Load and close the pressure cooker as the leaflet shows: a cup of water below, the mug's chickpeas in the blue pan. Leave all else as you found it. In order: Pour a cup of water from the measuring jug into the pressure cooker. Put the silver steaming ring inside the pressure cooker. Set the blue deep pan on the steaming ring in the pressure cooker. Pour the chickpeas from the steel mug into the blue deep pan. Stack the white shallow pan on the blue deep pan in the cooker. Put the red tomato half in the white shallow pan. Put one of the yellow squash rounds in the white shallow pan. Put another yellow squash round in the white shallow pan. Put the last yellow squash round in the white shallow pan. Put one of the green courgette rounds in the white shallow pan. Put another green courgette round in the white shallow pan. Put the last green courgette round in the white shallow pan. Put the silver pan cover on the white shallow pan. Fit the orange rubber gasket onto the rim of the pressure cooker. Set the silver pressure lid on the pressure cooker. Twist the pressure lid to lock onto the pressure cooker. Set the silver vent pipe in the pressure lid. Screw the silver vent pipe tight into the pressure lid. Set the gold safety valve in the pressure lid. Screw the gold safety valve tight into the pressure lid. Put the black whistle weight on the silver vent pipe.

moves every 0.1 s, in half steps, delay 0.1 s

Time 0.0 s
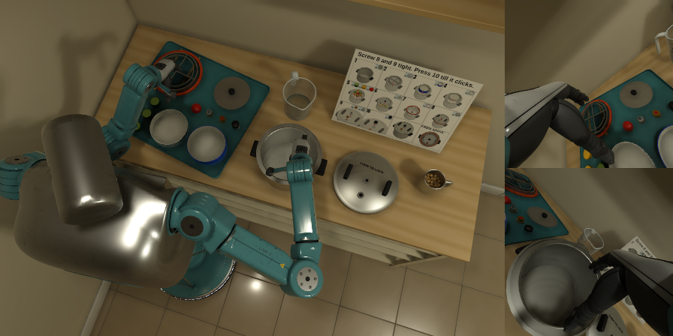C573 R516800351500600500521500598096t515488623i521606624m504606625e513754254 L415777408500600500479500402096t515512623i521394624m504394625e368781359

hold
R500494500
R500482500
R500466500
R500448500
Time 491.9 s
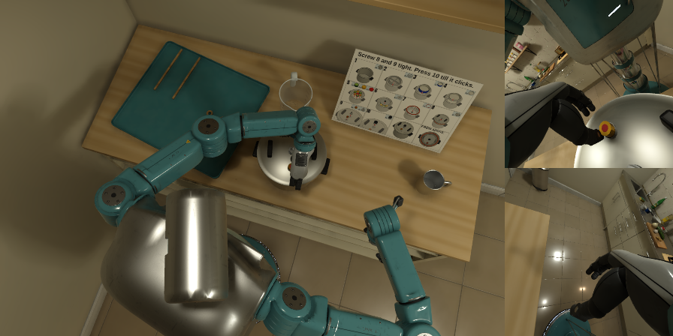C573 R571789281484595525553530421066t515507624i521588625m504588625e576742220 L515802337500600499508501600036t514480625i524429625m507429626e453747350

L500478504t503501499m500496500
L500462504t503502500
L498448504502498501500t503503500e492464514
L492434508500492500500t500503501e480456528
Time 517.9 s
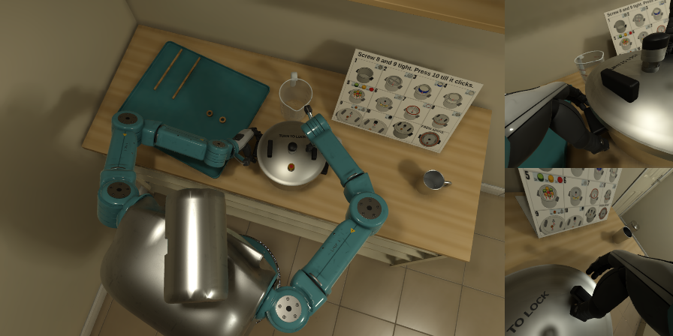C573 R536806360468595500595532498066t515507624i521588625m504588625e554739293 L482821367541591489475500403072t515497625i521410626m504410625e386766363

Rt500504500i500497500m500497500 Lt500499500i500502500m500503500
Rt500507500i500495500m500495500 Lt500497500i500504500m500505500
Ri500495500m500495500 Lm500505500
Rt500505500i500495500m500495500 Lt500497500i500504500m500505500
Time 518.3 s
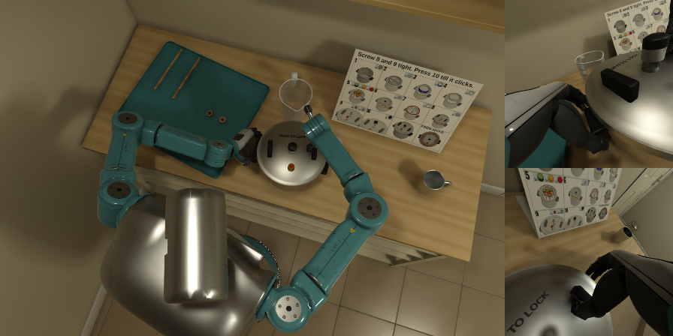C573 R536806360468595500595532498058t515511624i521584625m504584625e554739293 L482821367541591489475500403068t515495625i521412626m504413625e386766363

Rt500505500i500495500m500495500 Lt500497500i500504500m500501500
Rt500499500i500495500m500499500 Lt500497500i500504500
Rt501507500i500495500m500497500 Lt500497500i500499500
Rt502526496i499485498m500492498 Lt500497500i500499500
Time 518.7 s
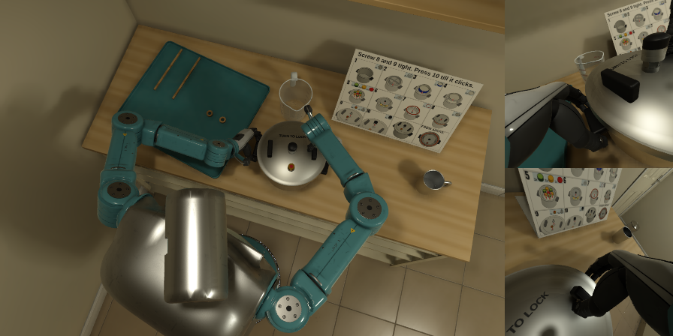C573 R536806360468595500595532498054t515512624i521580625m504582626e554739293 L483821367541591489475500403062t516492625i521415626m504415625e386766363

Rt504542488i499474494m500486496 Lt500497500
Rt504545485i499471493m501484496 Lt500496500i500499500
Rt504545484i499468491m501482495
Lt500496500
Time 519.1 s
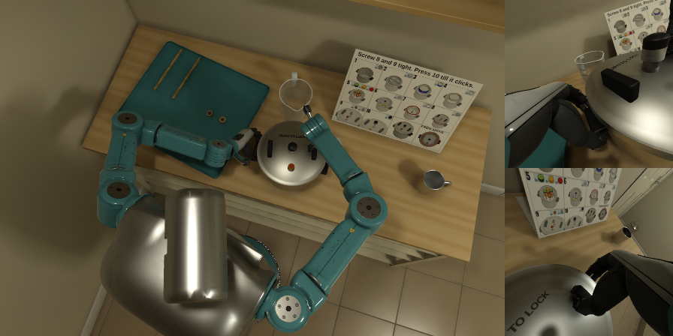C573 R536806360469595500595531499049t515516624i521580625m504581625e554739293 L482821367541591489475500403060t516488625i521414626m504414625e386766363

R503500499500500504500
Rm501481495 Lt500501500
Lt500484498i500511500m500507499
Lt502466492i499523498m500513498
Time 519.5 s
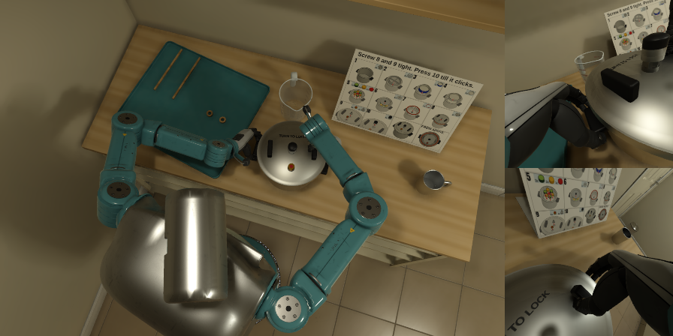C573 R536806360469595501595531499049t515517624i521580625m504581625e554739293 L482821367541591489475500403059t516487625i521414626m504414625e386766363

Lt504455484i499530494m500517496
Lt504456485
Lt504455484i499531493m500519496
hold
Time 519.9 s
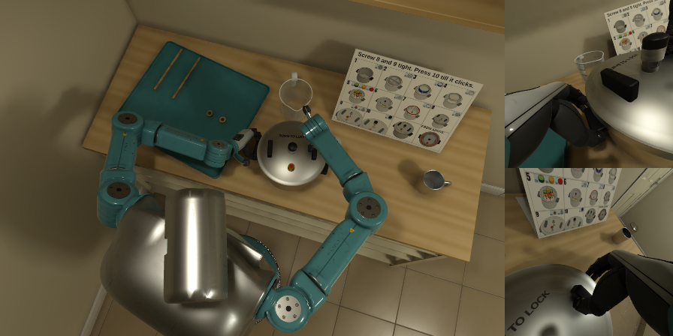C573 R536806360469595501595531499049t516517624i521580625m504581625e554739293 L482821367541591489475500403054t515484625i521416626m504416625e386766363

Lt504455483
L500500500500500500500
hold
hold
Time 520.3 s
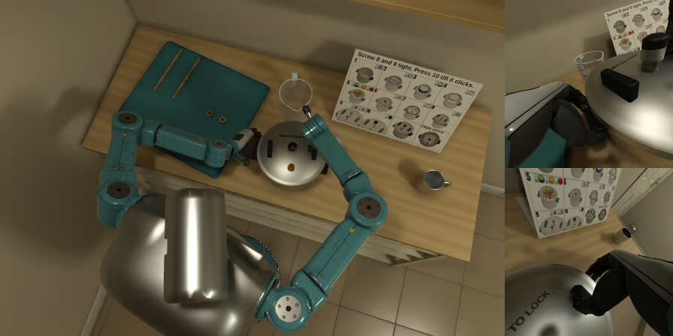C573 R536806360469595501595531499049t516517624i521580625m504581625e554739293 L482821367541591489474500403054t515484624i521417626m504416625e386766363

hold
hold
R503506499 L499504502
R503510499 L499508502
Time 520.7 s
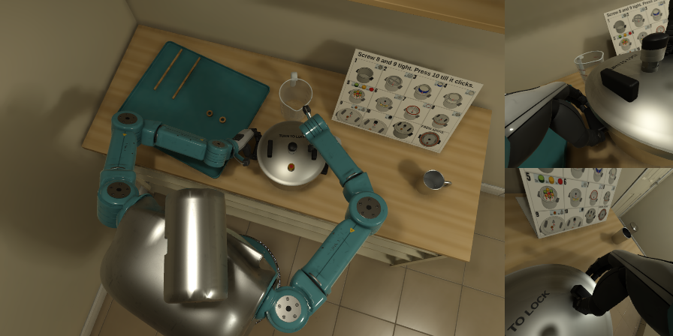C573 R536806360469595501595531499049t516517624i521580625m504581625e554739293 L482821367541591489474500403054t515484624i521417626m504416625e386766363

R503514497500504504500 L500510500
R503518493500508506500 L500514500499498502500
R503518488498512506500
R502518484498514506500 L499514497499496502500
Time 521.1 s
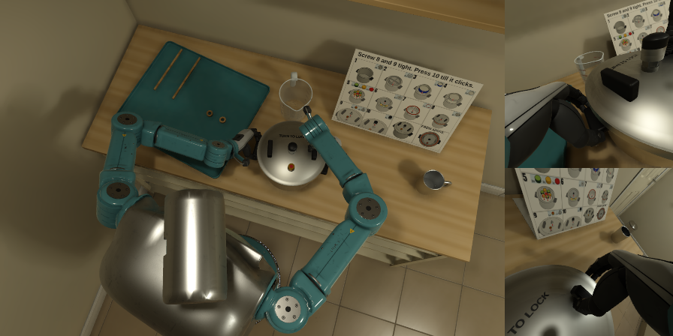C573 R536806359470595503595531495049t515516624i522579625m505581625e554740293 L483821367541590490475501403054t515485624i521417626m504416625e386767363

R501518481498514506500
R501518477496516505500i498469492m499482496 L498514495499496502500
R498518473495518507500
R498518473495518507500 L497514492499494502500
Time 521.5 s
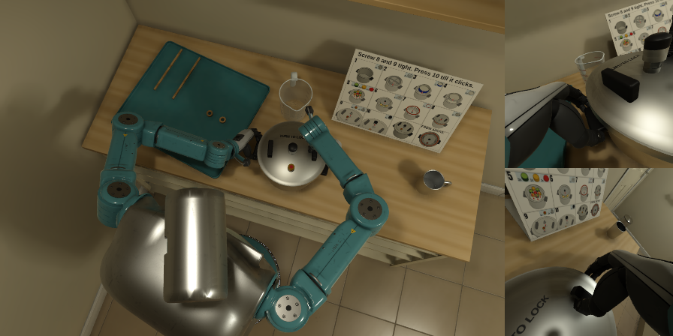C573 R536806358470595506594530488049t514516624i523579625m506582625e554740292 L483821367542590490476501403054t515484624i521417626m505415625e386767363

R496518472495518507500 L495514491
R495518474495518507500 L492514492498494504500
R495518474495516507500 L492514492
R495518476495514507500 L492514494499494502500t508456484m499521495
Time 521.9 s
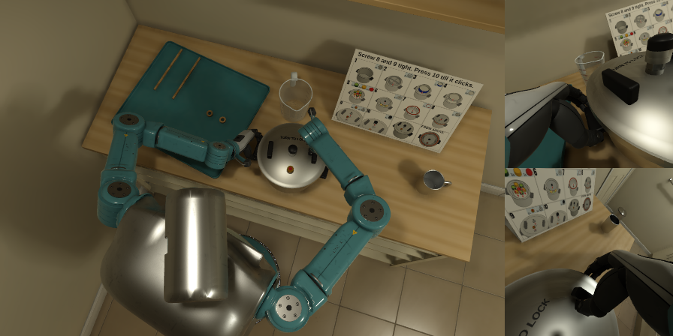C573 R536806356471595510593531478049t511516623i524578625m506582625e555741291 L483821366542590490477500403054t513483624i522416626m505414626e386767363

L492514494
hold
hold
hold
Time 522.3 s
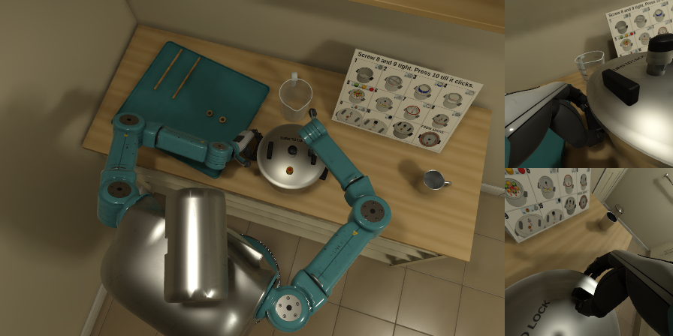C573 R536806355471595511592531475049t510516623i524578625m506582625e556741291 L483821366542590490477500403054t512483624i522416626m505414626e386768362

Lt510456484
hold
hold
R496516479494492510500t504524495i498485497m499490498 L491512496500498504500t505477495i498516498m499511498
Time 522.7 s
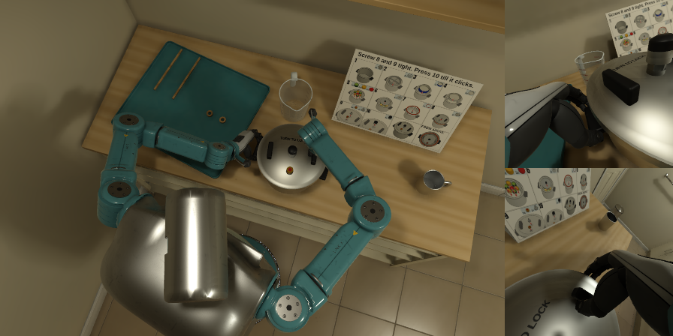C573 R536806355471595511592530475049t510516623i524578625m506582625e556741291 L483821366542590490477500403054t513483624i522416626m505414626e386768362

R497516475493482512500t500499500i500499500m500499500 L491510496500502504500t499500500i499500500m500501500
R497514477493486512500i500501500m500501500 L491510496500502504500t499501500i500499500m500499500
R496514483494494508500t496500499i499501500m500503500 Lt499501500i500499500m500499500
Rt496501500i499501500m500503500 Lt499501500i500499500m500498500
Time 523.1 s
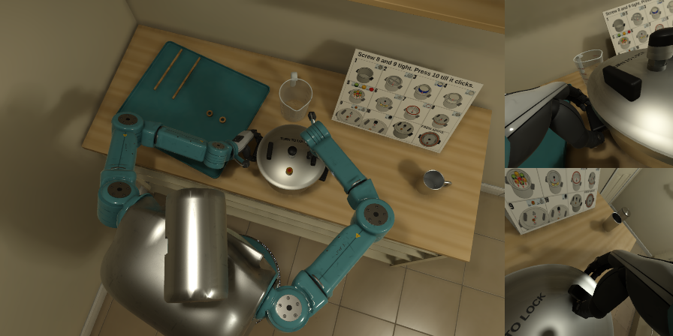C573 R536807352467594505593534483055t513511623i525581625m506583625e557741289 L482822366540591489474500403058t513485624i522413626m505412626e385767363

R498506495t497501500i499501500m500503500 L499502497t500503500i500499500m500498500
R498496495t499493500i499507500m500508500 L498492499t501510500i499493500m500492500
R500480496t501492501i497508500m499507500e505480498 L493480501t502513500i499489500m499489500
R506452496t503493501m499503500 L485462505t502510500i498490499m499492499
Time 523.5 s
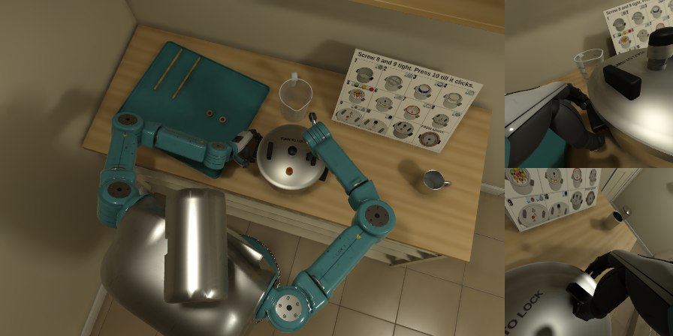C573 R535807351465594504592535483064t512508623i524586625m506589625e558741288 L481822366540591489475500403069t513491624i522408626m505407626e385767363

R517432490t503498501i498501500m499499500 L481448505i499498499m499499499e480466511
R540434471t502502500m499497500 L475436507t501501500i500504500m499503500
R564446451m499498500 L471432507i500506500m500504500
R579456435i500499500 L459426511i500505500m500505500
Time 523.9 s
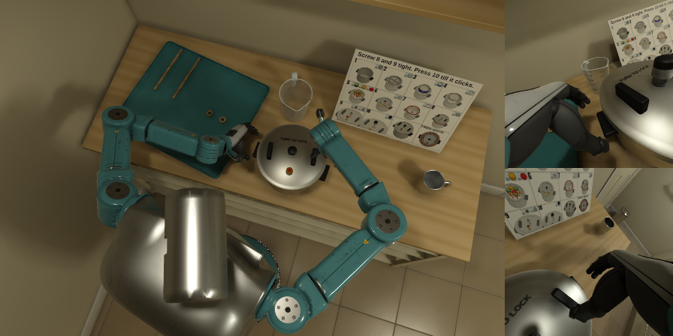C573 R543793345465594504592535483069t515505624i521589625m504589625e565733281 L476808367540591489475500403079t515498624i521405625m504404625e379759365

R580460433 L451422514m500504500
R573468439 L443420518
R563472448 L441422517e437438489
R546480463 L446430515
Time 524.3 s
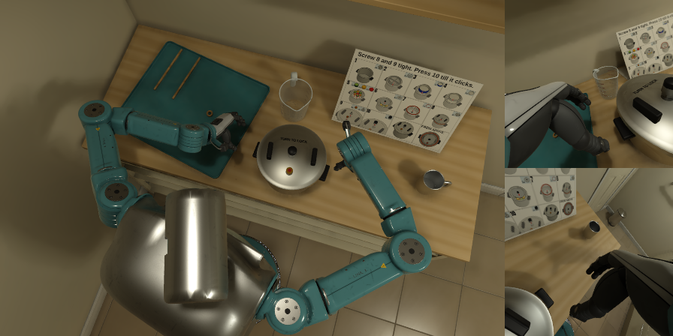C573 R557786334465594504592535483068t515506624i521589625m504588625e572730268 L466793370540591490475500403075t515498624i521408625m504408625e370751364

R530488475 L456442512
L469460511
R503498497 L482474508
L492488503
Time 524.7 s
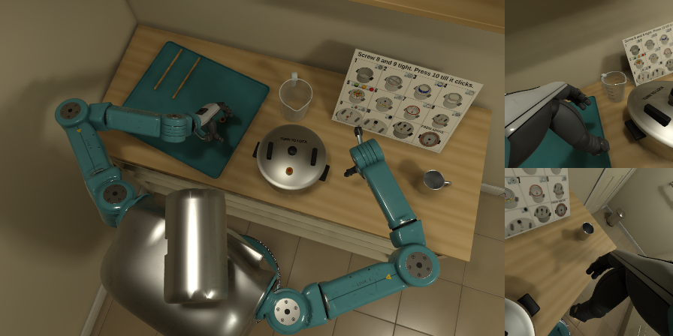C573 R562784329465594504592535483068t515506624i521589625m504588625e575729261 L458782372540591489475500403075t515498624i521408625m504408625e359741361

hold
hold
hold
hold
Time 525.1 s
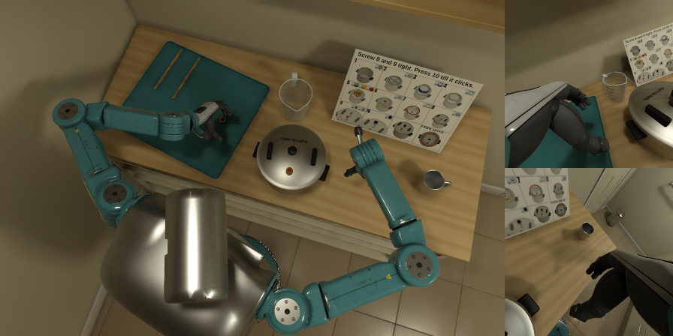C573 R563783329465594504592535483068t515506624i521589625m504588625e575729261 L457781373540591489475500403075t515498624i521408625m504408625e358740360

hold
hold
hold
hold
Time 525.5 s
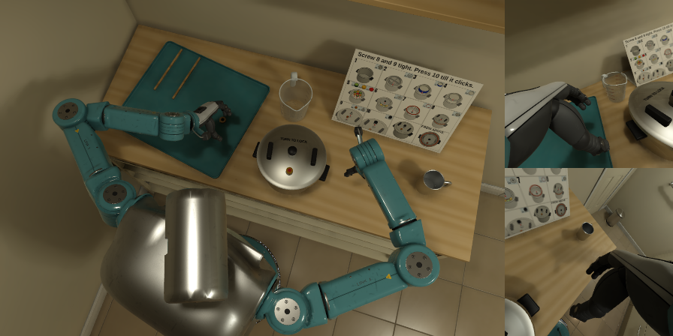C573 R562783329465594504592535483068t515506624i521589625m504588625e575729261 L457781373540591489475500403075t515498624i521408625m504408625e358740360

hold
hold
hold
hold
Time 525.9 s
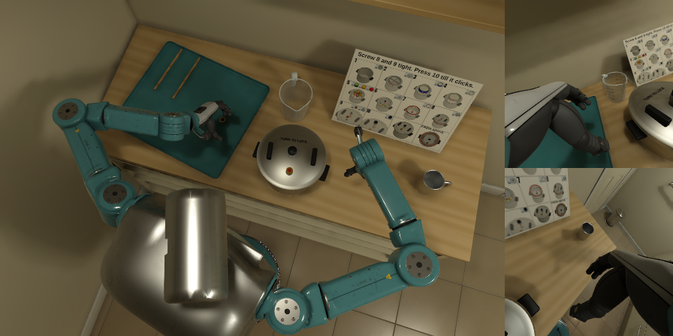C573 R562784329465594504592535483068t515506624i521589625m504588625e575729261 L457781373540591489475500403075t515498624i521408625m504408625e358740360

hold
hold
hold
hold
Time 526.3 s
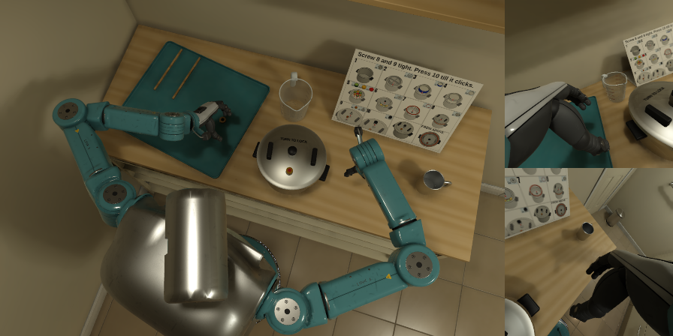C573 R562784329465594504592535483068t515506624i521589625m504588625e575729261 L457781373540591489475500403075t515498624i521408625m504408625e358740360

done
